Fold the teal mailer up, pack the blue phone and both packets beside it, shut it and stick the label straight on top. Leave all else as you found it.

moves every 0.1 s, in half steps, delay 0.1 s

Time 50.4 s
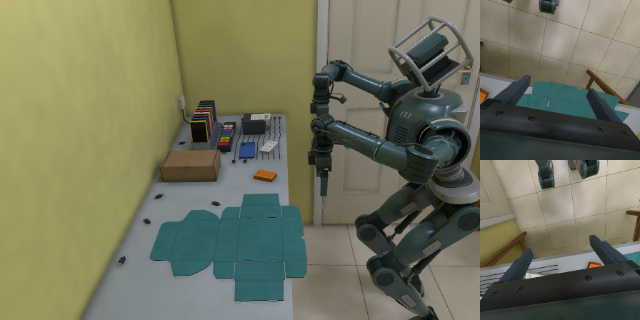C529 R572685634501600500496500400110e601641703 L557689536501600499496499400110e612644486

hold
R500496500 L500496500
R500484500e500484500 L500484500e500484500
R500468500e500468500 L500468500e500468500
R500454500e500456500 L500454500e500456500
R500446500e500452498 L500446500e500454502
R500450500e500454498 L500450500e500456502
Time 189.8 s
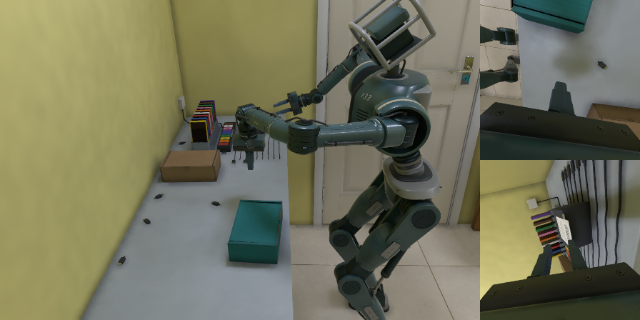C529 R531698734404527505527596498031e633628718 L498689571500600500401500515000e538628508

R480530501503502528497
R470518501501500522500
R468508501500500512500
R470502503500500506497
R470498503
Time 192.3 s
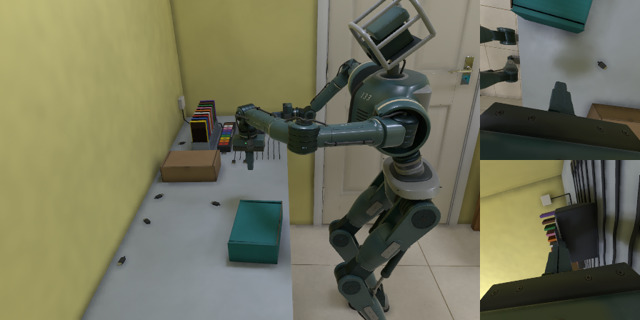C529 R520704735400505506505600500000e623645718 L498689571500600500401500515000e538628508

R504468500498500488500
R504462500500500486500
R502458498500500486500
R502456498500500486500
R504462500500500490500
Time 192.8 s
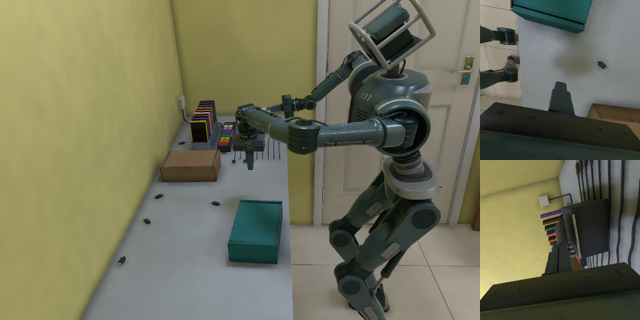C529 R521695735401516506516599499000e629635718 L498689571500600500401500515000e538628508

R502478500500500494500
hold
hold
hold
B500501500
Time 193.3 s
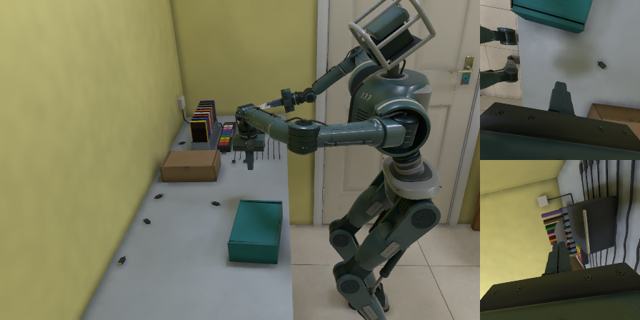C529 R521690734402521506521598499000e631630718 L498689571500600500401500515000e538628508

B500503500
B500507500
B500511500
B500516500
B500520500
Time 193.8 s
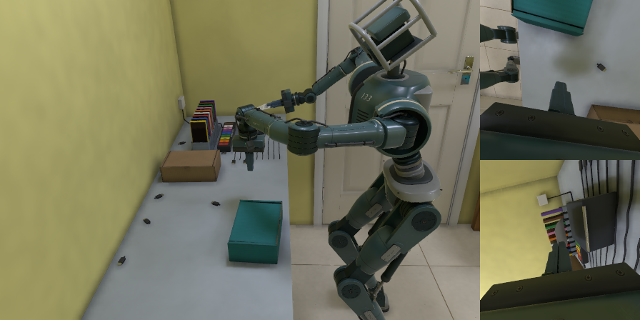C529 R521690732402521506521598499000e631630715 L498689568500600500401500515000e537628505

B499523500
B499526500
B500529500
R500500500 B500532500
B500534500
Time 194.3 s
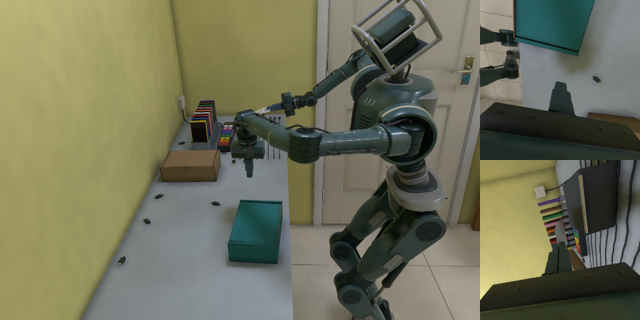C529 R520690719402521506521598499000e630630703 L497689556500600500401500515000e537628492

B499536500
B499538500
B499539500
B500539499
B500539499
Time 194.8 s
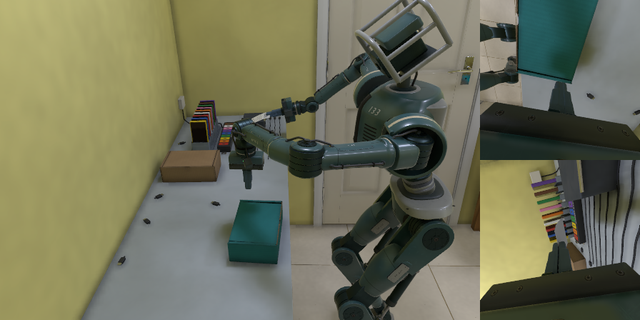C529 R519690700402521506521598499000e629630683 L496689536500600500401500515000e535628473

B500539500
B499538500
B499537500
B499535500
B500533500
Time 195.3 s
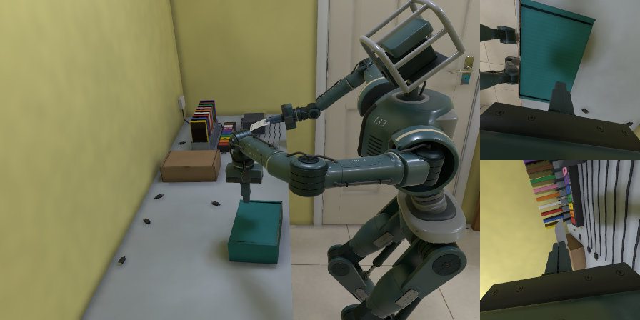C529 R517690680402521507521598499000e628630663 L494689516500600500401500515000e534628453

B500530500
B500528500
B499524500
B499521500
B500517500
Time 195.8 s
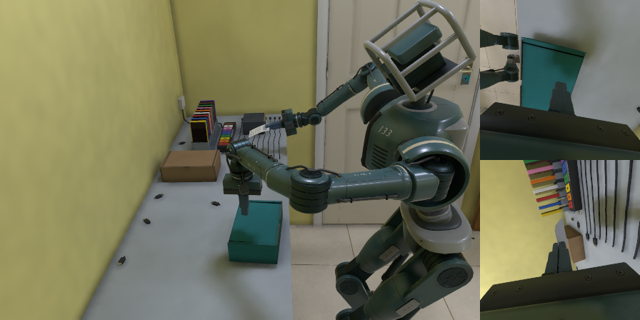C529 R516690664402521507521598499000e626630647 L493689501500600500401500515000e532628437

B500513500
B500509500
B500505500
hold
hold
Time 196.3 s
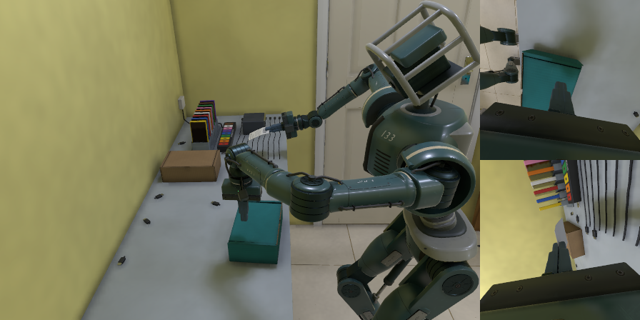C529 R516690658402521507521598499000e626630641 L492689494500600500401500515000e532628431

hold
hold
hold
hold
Re508504500
hold
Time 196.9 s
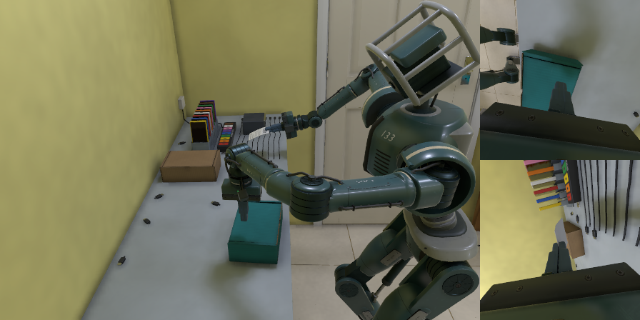C529 R516690658402521506521598499000e626630641 L492689494500600500401500515000e532628431

Re510512500
hold
Re510512500 Le498502500
hold
Re508512500 Le500500498
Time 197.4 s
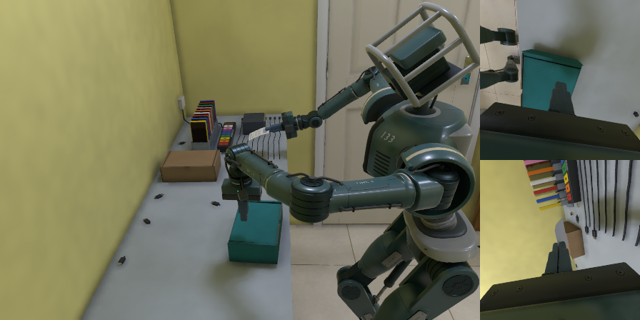C529 R516690658402521507521598499000e628633641 L492689494500600500401500516000e532629431

hold
R500498500e510514498 Le500500498
Re510512500
R500500500e510514498 Le500502498
Re506512498
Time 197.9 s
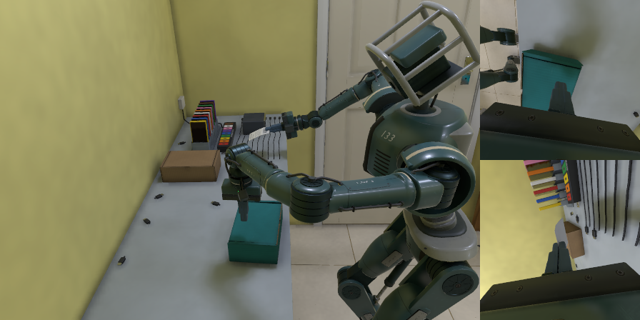C529 R516690658402521506521598499000e630636641 L492689494500600500401500515000e532629431

Re508514498 Le498502500
Le500492502
Re508516496
Re510518496
R498498498e510520496
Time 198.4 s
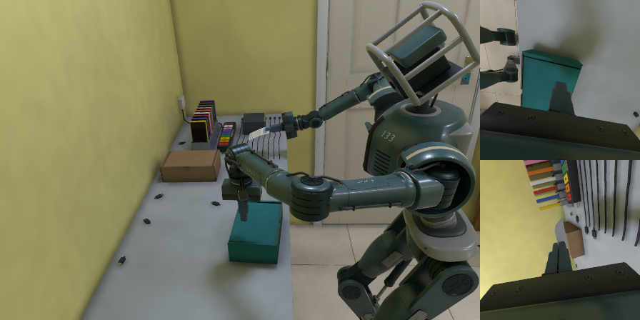C529 R516690658402521507521598499000e632639640 L492689494500600500401500515000e532628431

Re510520496
Re510522496
Re508524496
Re512526494
Re512524494
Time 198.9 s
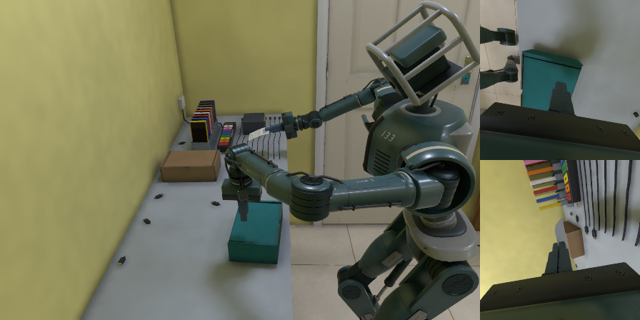C529 R516690658402521507521598499000e635645639 L492689494500600500401500515000e532628431

Re506518496
Re506518496
R500500498e508522494
R500500498e508520494
R501498474498500494500e514510494
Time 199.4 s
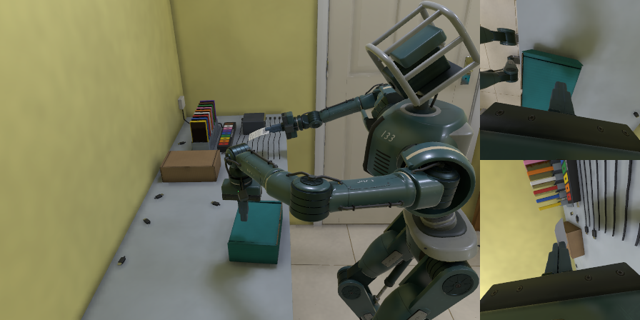C529 R516690658403521507521598499000e637651638 L492689494500600500401500515000e532628431

R506498442498500484500
R510494414497500478500
R511494398497502474500
R511494390495502470500e504498500
R513494390495500470500e484472510
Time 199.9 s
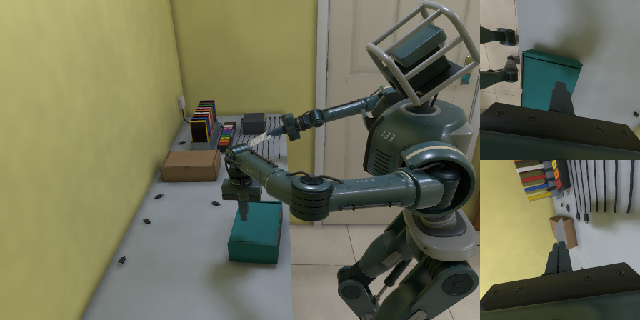C529 R517689642407535507535594497000e642654636 L492689494500600500401500515000e532628431

R513496390497500468500e467450521
R513496390497502468500e445446524
R511498388497502470500e427446524
R511498390495500470500e415452520
R511496390495500474500
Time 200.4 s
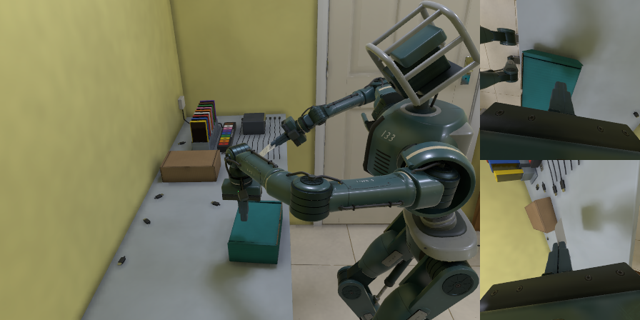C529 R520688612420559507559581493000e632643640 L492689494500600500401500515000e532628431

R511498390497502478500
R505498390500502486500
R499500390
R493502390502502504500
R489504392502502512500e348474442
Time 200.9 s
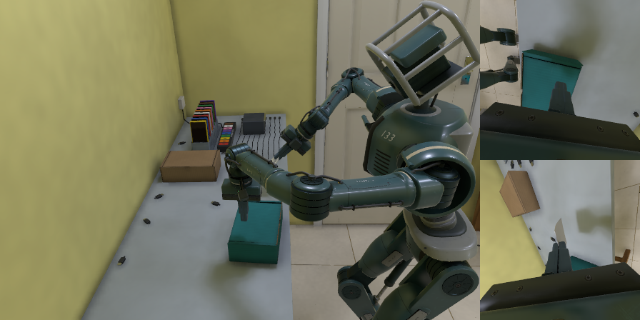C529 R522687583430571506571570491000e601632640 L492689494500600500401500515000e532628431

R485504390503502522500
R481504390505502528500
R479506391505502530500
R479506391505502530500e376536373
R479504389505500532500
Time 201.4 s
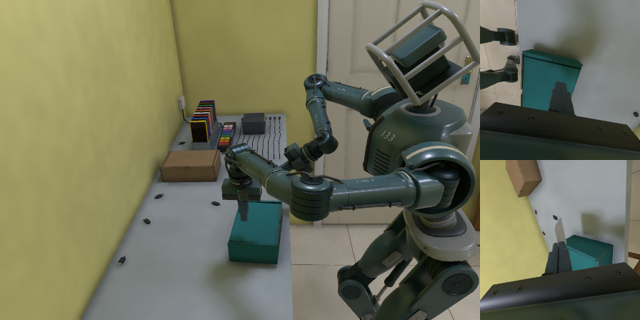C529 R518688554418556511556583492000e562632619 L492689494500600500401500515000e532628431

R479504389505500532500
R479506389505502532500
R481506390505502532500e456540361
R483514402505500528500
R484524424505500522500
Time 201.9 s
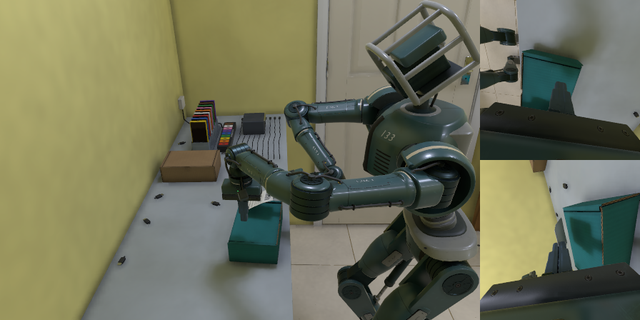C529 R512690524406530514529595495000e542644583 L492689494500600500401500515000e532628431

R489534454502500514500 L500506518
R491538480502498508500 L499516544
R494540496 L498522562
R494538500 L498524568
R496526500500500500500 L500526566500498500500
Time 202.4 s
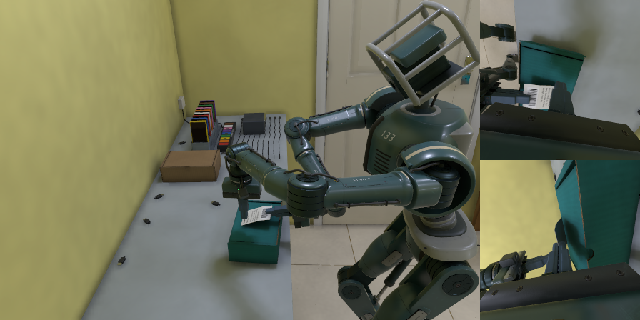C529 R509698513403518515517598498000e541653568 L492692502500600500401500516000e530630438

L500530560
L499534544
L499538522
L500538508
L500532502
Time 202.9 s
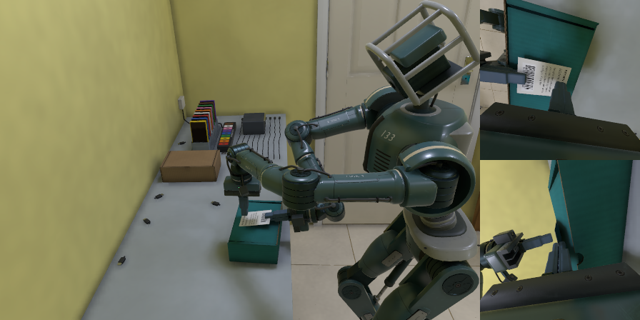C529 R509701513403517515517598498000e542655568 L492700515500600500401500515000e529635451

L500526500
L498522498e500506502
L498514500
R502502500
hold
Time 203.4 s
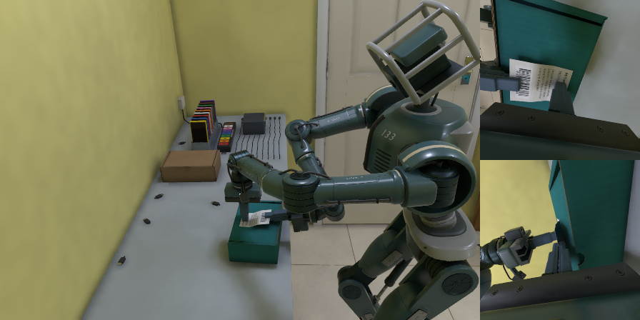C529 R509701513403517515517598498000e542654568 L492705515500600500401500515000e529637452

hold
R502500500500500500514
hold
hold
hold
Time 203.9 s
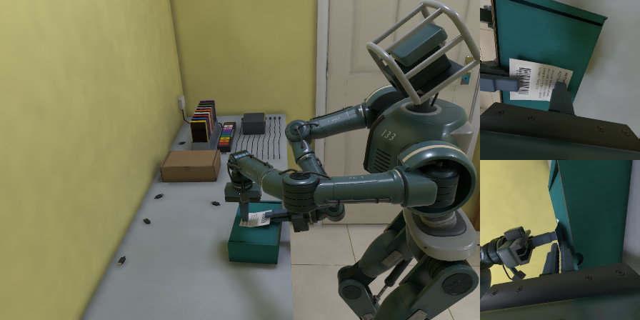C529 R509701513403517515517598498010e542655568 L492705515500600500401500515000e529638452

hold
R506498500 L500512498
R520492497e498496490
R534494485498496498500e488442438
R536496493500500500500e487386392
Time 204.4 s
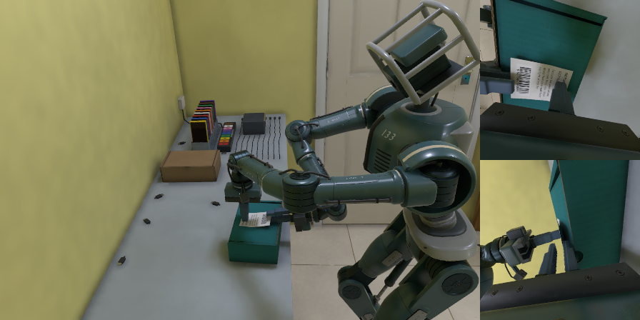C529 R511700513403518514517598498014e542655567 L492705515500600500401500515000e529638451

R532494507502502502506e499404402
R527494539500498498500e499444476
R522494569500490496509e495462536
R516492588500484494500e494458566
R515492592500482494506e498460576
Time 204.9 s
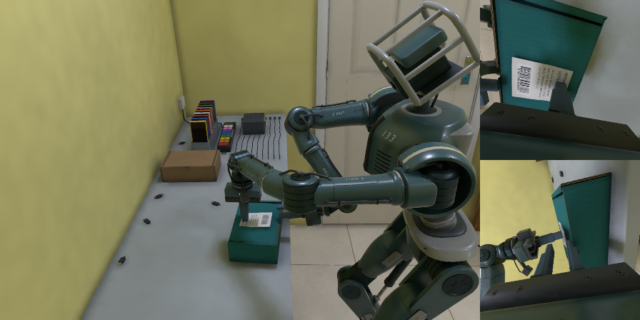C529 R520699519402518510518598498026e540635555 L492705515500600500401500515000e529638451

R512494590500484494500e503490626
R510496584500484494506e523528681
R510496582500484494500e554542709 L500502498
R510494578500484496500e586536704 L502488498e500500500
R510492576500484498507e617526691 L510474498500500500513e498480490
